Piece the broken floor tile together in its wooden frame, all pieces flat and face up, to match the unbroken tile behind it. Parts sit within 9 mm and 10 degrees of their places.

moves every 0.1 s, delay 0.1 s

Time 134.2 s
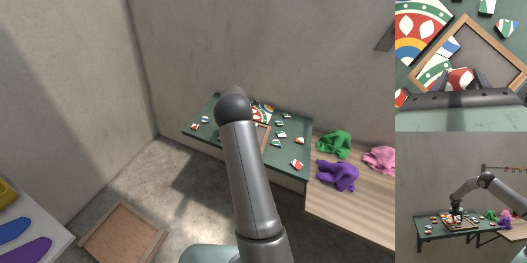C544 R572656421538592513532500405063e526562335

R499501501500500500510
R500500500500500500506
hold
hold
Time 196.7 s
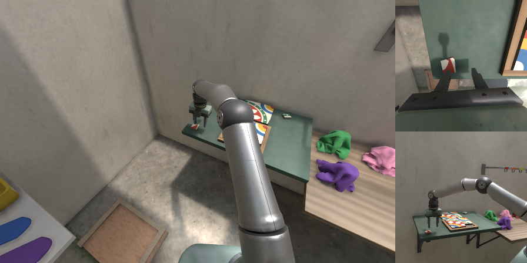C544 R503654426500600500592500461049e527574342

R483511509
R492506504
R498502501
hold
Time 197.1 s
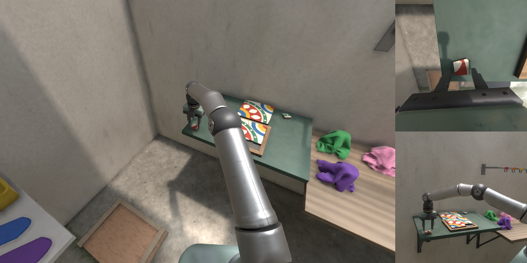C544 R498657429500600500592500461049e524580344

hold
R501505501
R501509501500499501500
R501511500
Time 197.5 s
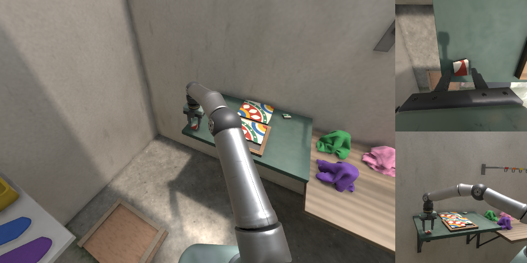C544 R499659429500600500592500462049e525581344

R501509499500500500500
R500506500
R500503501500500500483
hold
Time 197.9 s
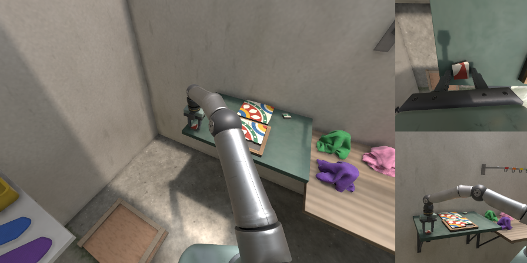C544 R499662429500600500592500462038e525582345

R500500500
hold
R500499500
R500494500
R501487499
R508480495
